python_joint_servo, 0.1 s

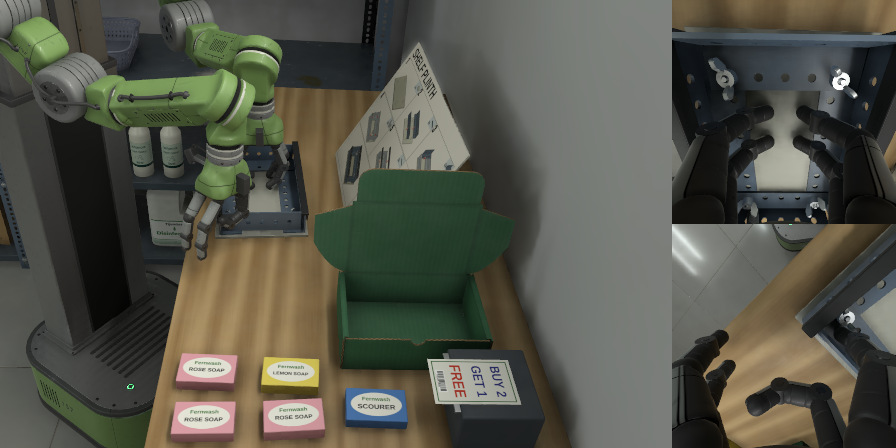R joints -12 -1 36 72 123 138 52, 496 -129 38, 0 -9 -100, 6 99 -9, 110, tips 19 -66 147, 18 61 148, -18 -22 97, -18 -65 146. L joints -21 -18 45 78 132 131 15, 420 66 19, 1 0 -100, 75 66 1, 22, tips 19 20 145, 18 -18 144, -18 -18 145, -18 18 145. Torso joints 835. Base. Camera 1151 -818 791, -42 68 -61, 82 56 6
right.servo_j([-0.214, -0.012, 0.622, 1.249, 2.140, 2.405, 0.902])
right.gripper.move(0.110)
right.move_thumb(0.019, -0.066, 0.147)
right.move_index(0.018, 0.061, 0.148)
right.move_middle(-0.018, -0.022, 0.097)
right.move_ring(-0.018, -0.065, 0.146)
left.servo_j([-0.373, -0.311, 0.783, 1.353, 2.303, 2.285, 0.255])
left.gripper.move(0.022)
left.move_thumb(0.019, 0.020, 0.145)
left.move_index(0.018, -0.018, 0.144)
left.move_middle(-0.018, -0.018, 0.145)
left.move_ring(-0.018, 0.018, 0.145)
torso.move(0.835)
base.move(0.000, 0.000, 0.000)

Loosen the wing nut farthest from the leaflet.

right.servo_j([-0.253, -0.033, 0.629, 1.271, 2.128, 2.422, 0.934])
right.gripper.move(0.115)
right.move_thumb(0.019, -0.065, 0.147)
right.move_index(0.018, 0.065, 0.147)
right.move_middle(-0.018, -0.022, 0.098)
left.servo_j([-0.368, -0.302, 0.755, 1.344, 2.332, 2.259, 0.269])
left.gripper.move(0.028)
left.move_thumb(0.019, 0.021, 0.146)
left.move_index(0.018, -0.022, 0.146)
left.move_middle(-0.018, -0.021, 0.146)
left.move_ring(-0.018, 0.022, 0.147)
torso.move(0.834)
